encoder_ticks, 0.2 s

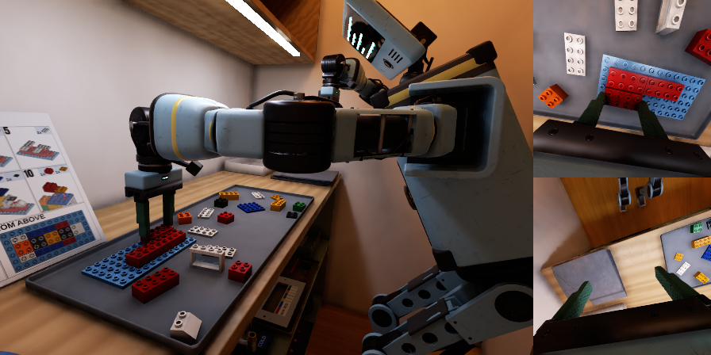R joints 151 46 -90 113 -59 102 -110, 401 -201 1126, -1 0 -100, 0 100 0, 110. L joints 112 62 -85 72 87 -89 15, 556 510 887, 0 1 -100, -9 100 1, 57. Torso joints 388. Camera 115 890 1125, 43 -87 -22, -89 -46 6
3770,2576,1019,3339,1378,3209,801,110,3326,2753,1080,2870,3036,1033,2223,57,388

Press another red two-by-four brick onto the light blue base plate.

3770,2575,1019,3339,1378,3209,801,110,3320,2752,1080,2867,3035,1039,2222,47,388
